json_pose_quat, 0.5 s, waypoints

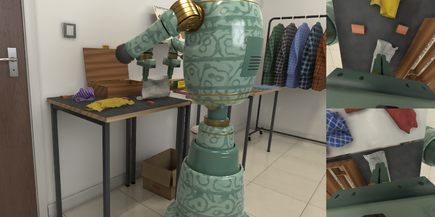R 449 -158 933, 13 0 -99, -99 0 -13, 2. L 451 61 934, 13 -7 -99, 99 0 14, 2. Base. Camera -597 1108 1094, 64 -74 -22, -75 -66 4
{"right": {"position": [0.449, -0.158, 0.933], "rotation": [0.047, -0.706, 0.705, -0.048], "gripper": 0.002}, "left": {"position": [0.451, 0.061, 0.934], "rotation": [0.073, 0.707, 0.703, 0.023], "gripper": 0.002}, "base": [0.000, 0.000, 0.000]}

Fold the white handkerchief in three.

{"right": {"position": [0.403, -0.157, 0.901], "rotation": [0.039, -0.707, 0.705, -0.037], "gripper": 0.003}, "left": {"position": [0.405, 0.061, 0.901], "rotation": [0.061, 0.708, 0.704, 0.014], "gripper": 0.003}}
